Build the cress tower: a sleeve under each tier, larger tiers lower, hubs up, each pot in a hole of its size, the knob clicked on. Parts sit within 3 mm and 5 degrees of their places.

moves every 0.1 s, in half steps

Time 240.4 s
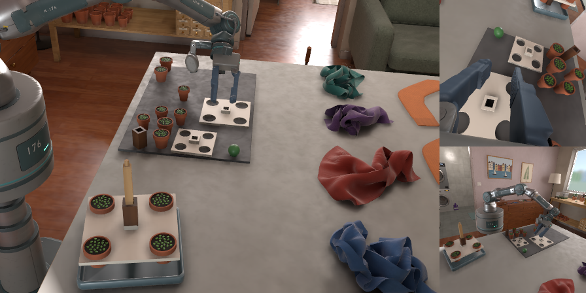C535 R507689579493567426400499509040e433606589

R522518556499502498500
R511508528
hold
R497496499
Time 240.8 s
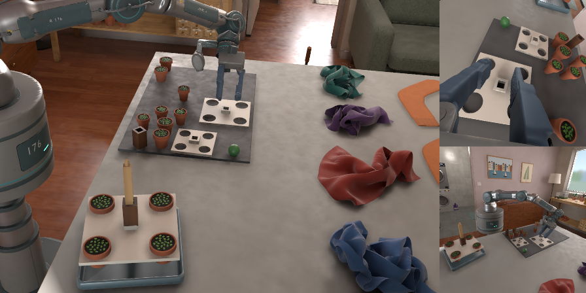C535 R510692587492567426401500510040e434619593

hold
hold
hold
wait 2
R496496495
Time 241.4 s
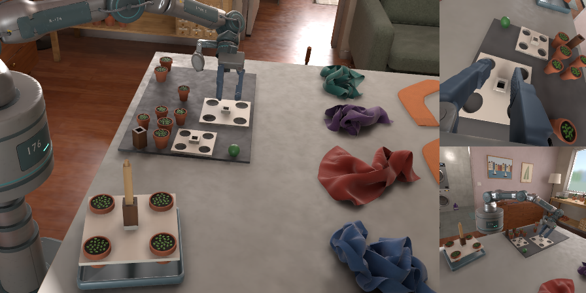C535 R510692587493567426400500510040e434619593

R495496494
R495496494
hold
hold
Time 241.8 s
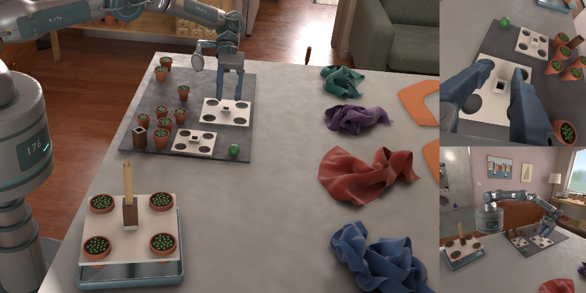C535 R510692586493567426400500510040e434618593

R495496498
hold
hold
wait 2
R496512497
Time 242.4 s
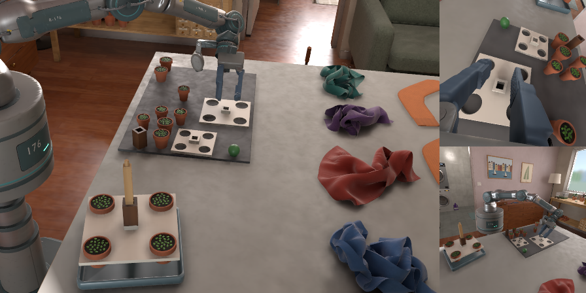C535 R510692586493567426400500510040e434617593

R496526497
R496536497
R497534499
R496528497
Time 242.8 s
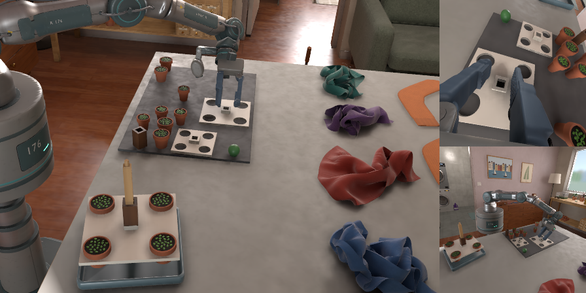C535 R510698586492567426401500510040e435623593

R496518497
R499508498
hold
hold
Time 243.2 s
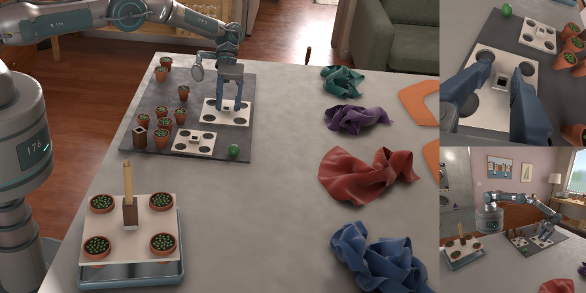C535 R510701586492567426401500510040e435626593

R496496497
R496496497500498500476
hold
hold
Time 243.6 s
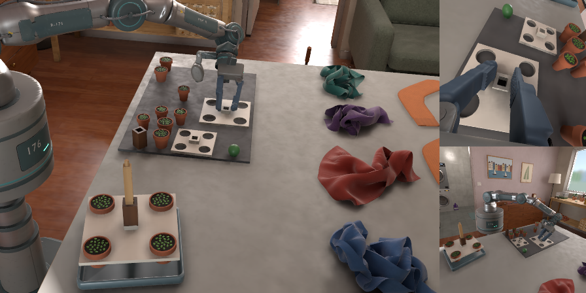C535 R510701586493567426400500509029e435625593

hold
hold
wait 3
R496472495
R493446490
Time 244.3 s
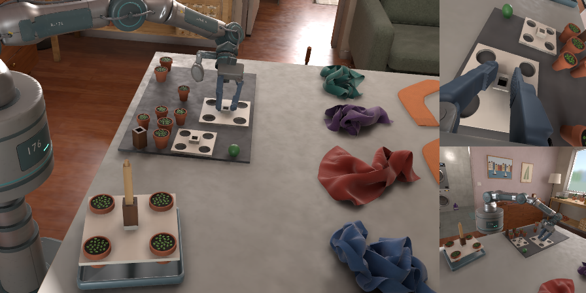C535 R510700586493566426400499509029e435624593

R488418470502498499500
R478410448
R472408427502498499500
R467416416500498500500
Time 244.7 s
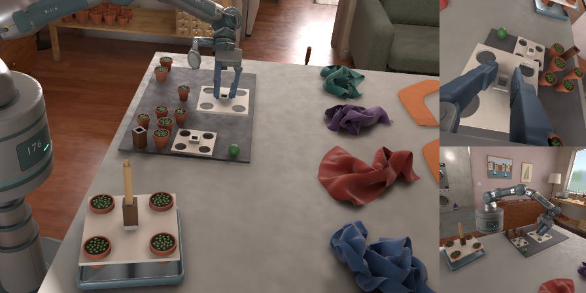C535 R508686579494567426400500508029e432601588

R463426407500496500500
R461434403
R461440399500496500500
R461444397
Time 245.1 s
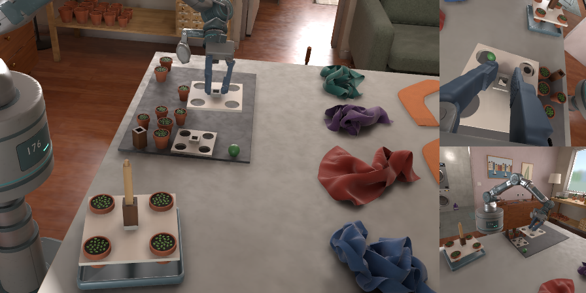C535 R500671558497567426400501505029e425579577

R460446395498496501500
R460448395498496501500
R460450395500496500500
R459452393500496500500
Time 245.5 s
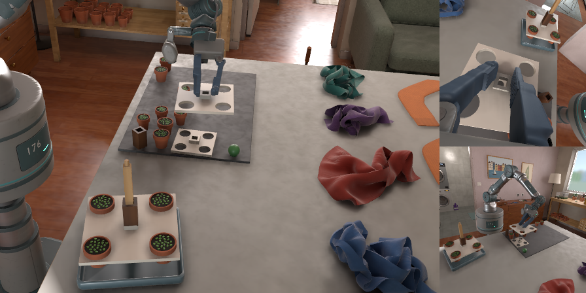C535 R494663540499567426400500502029e417565566

R459454393
R461456393500496500500
R461458393500496500500
R458460392500496500500
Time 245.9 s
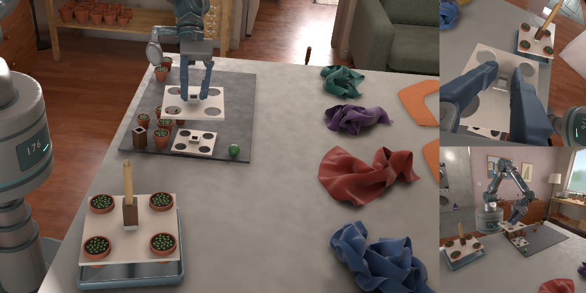C535 R485653515502567426400500498029e408554554

R458460392498496501500
R460460391498496501500
R460460391500496500500
R458462392500496500500
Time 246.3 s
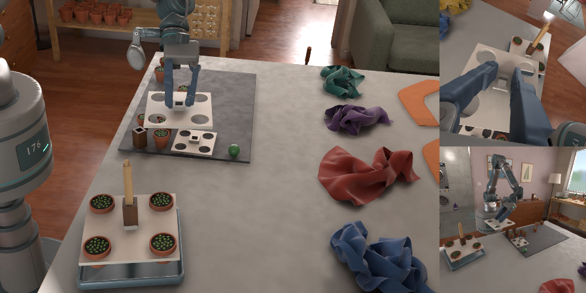C535 R479647496503567426400500496029e398547545

R458462392500496500500
R459464393500496500500
R458466392
R458468392498496501500
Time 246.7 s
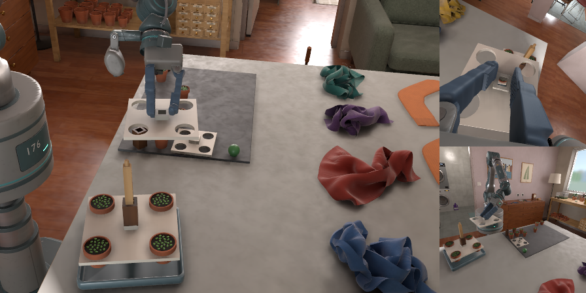C535 R470640472506568427400500492029e389543537

R457470390
R458474392500496500500
R458480392499496498500
R461488397
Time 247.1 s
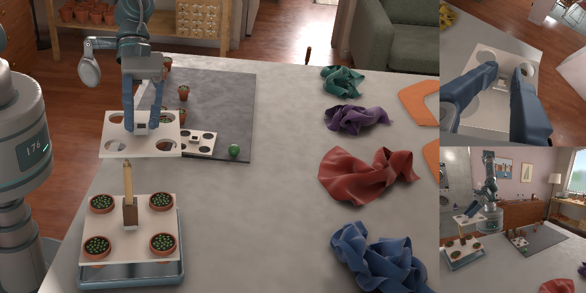C535 R462635449508567427401500489029e383541530

R468506418
R481518445500498500500
R491516476
hold
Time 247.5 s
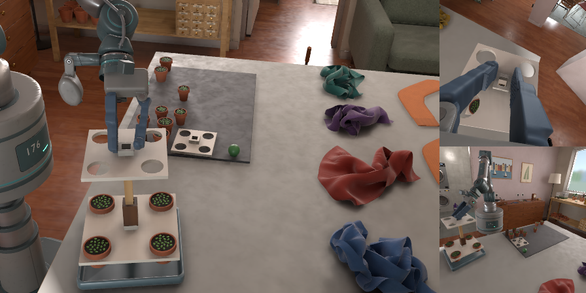C535 R458637436509567427401500488029e383542524

hold
hold
hold
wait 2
R500498504
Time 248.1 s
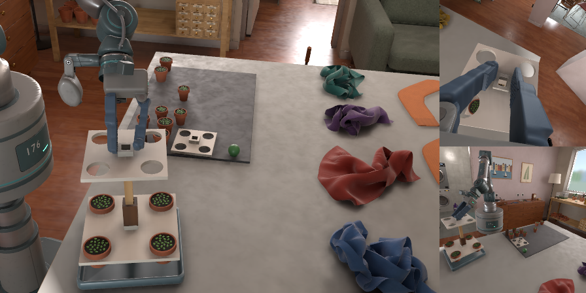C535 R457638436509567427401500488029e383542524

R501498506
hold
hold
hold
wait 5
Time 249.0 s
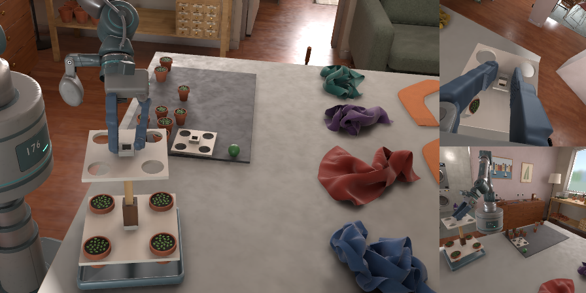C535 R458638437509567427401500488029e383543525

R497504504
R496512502
R496522502
R498524501
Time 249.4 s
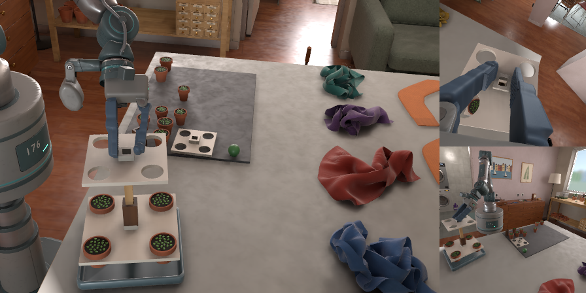C535 R458641437509567427401500488029e384543524

R499524503
R497520504
R497520504
R497516504
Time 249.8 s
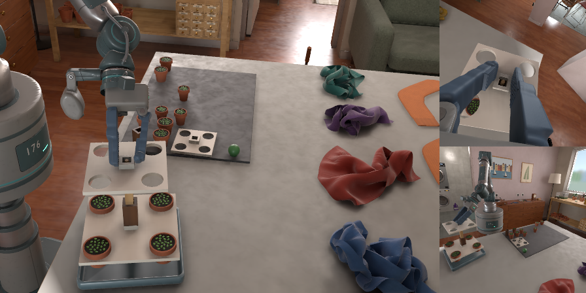C535 R457646437509567427401500488029e387545522

R499508503
R499500503
hold
hold
R499516503
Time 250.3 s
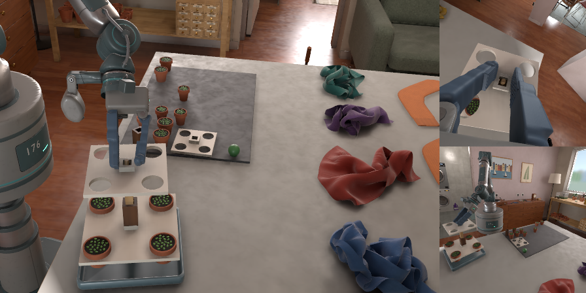C535 R457647437509567427401500488029e388545522

R499538503
R499566503
R499578503
R499574503
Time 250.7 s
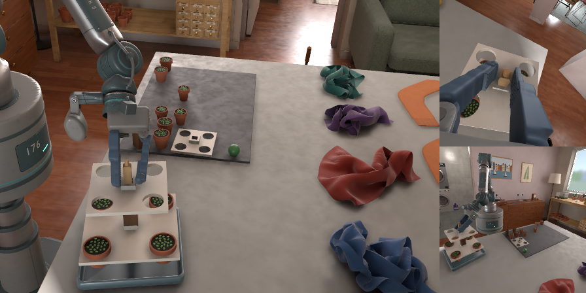C535 R458661437509567426401500488029e393549519

R499556503
R497534504
R497522504
R497510504
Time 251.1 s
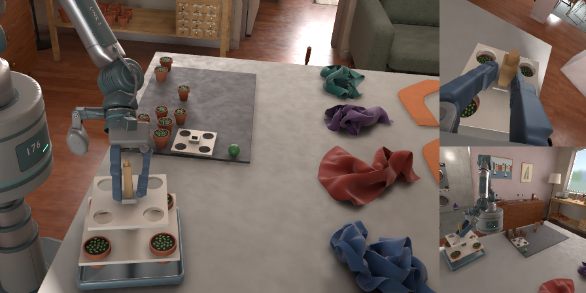C535 R458668437509567426401500488029e398553516

hold
hold
R499504503501500502513
hold
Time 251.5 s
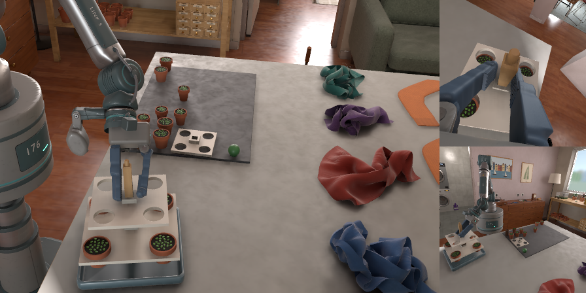C535 R457669437508567426401500488037e398553516

hold
R499498503
R498496505
R494482520
R488464536
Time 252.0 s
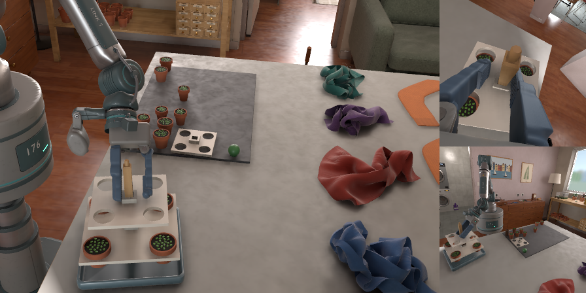C535 R457669437508567426401499488042e398553516

R478434548504504500500
R470414549509510500500
R460400537514514502500
R451398527519516502516
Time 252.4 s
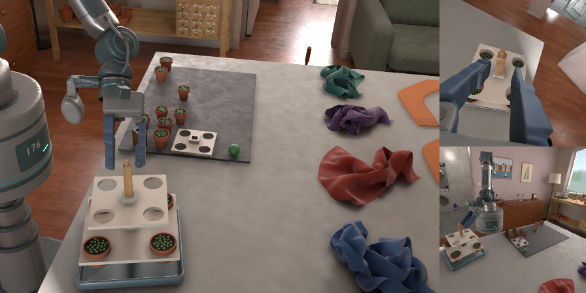C535 R452653447505571430400500493042e387544525

R452410540521520503500
R462434564523520502500
R482476594523522502500
R498512609522522501500
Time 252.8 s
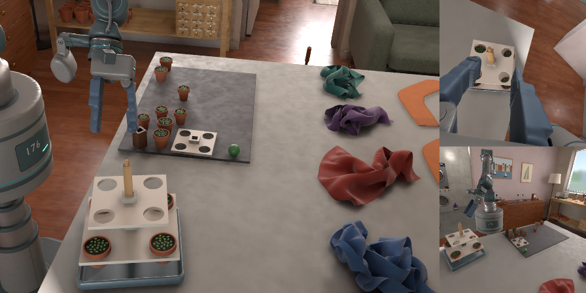C535 R445640458496581441400499506058e376538532

R510540615522522501500
R513552613524522500500
R517556611526524499500
R519560611527524496500
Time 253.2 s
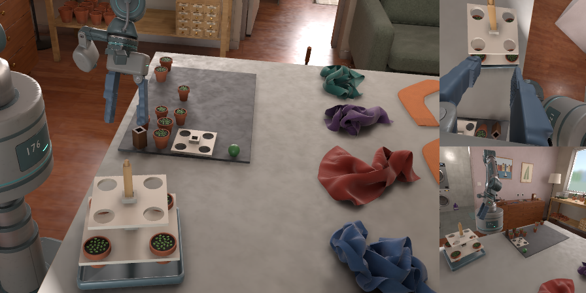C535 R447650480488588455402497521058e381540535

R520562608526524494500
R521564607526524494500
R523562606526524494500
R523564606525522493500
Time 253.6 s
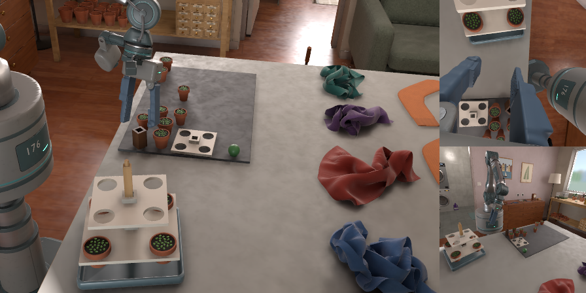C535 R452662501485595472407496536058e389543537

R521564607524522491500
R521562607524522491500
R523562606522522490500
R522562604522520490500
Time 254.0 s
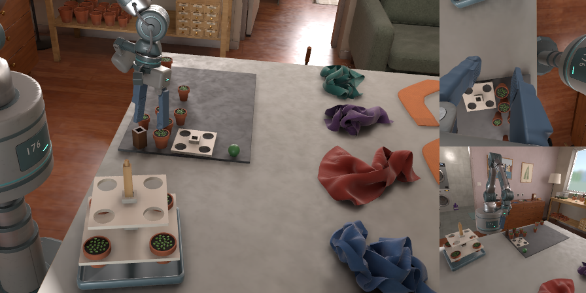C535 R456673520487598487412494547058e396546540

R521560605520520491500
R520556599519518489500
R515546584515514491500
R509534562512510492500
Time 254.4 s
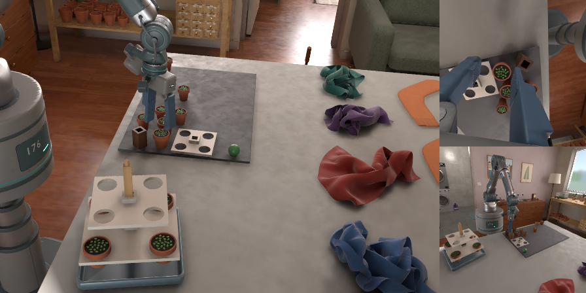C535 R461686541493600501419494558058e403550544

R504518536
hold
hold
hold
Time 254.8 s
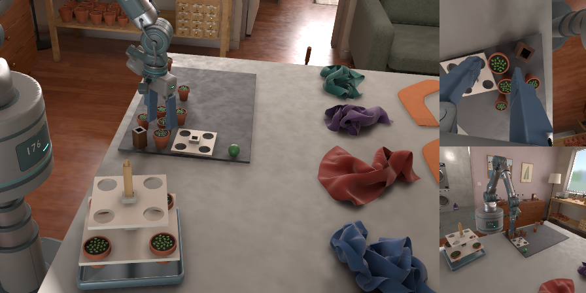C535 R461689546494600504420493559058e404551545

hold
hold
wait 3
R496498497
hold
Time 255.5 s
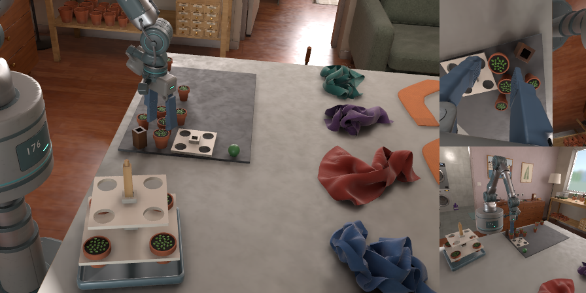C535 R461689546494600504420493559058e404551545

hold
hold
R501512497500502500500
R503528496
